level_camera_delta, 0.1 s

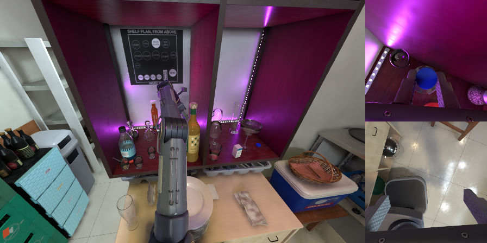R 451 334 -124, 15 99 9, 54 -1 -84, 110. L 15 372 715, 47 85 23, 44 0 -90, 29. Base. Head 58 30. Camera 839, 0 50 87, 100 0 0

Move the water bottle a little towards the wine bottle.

L500500500500500500497 E500500
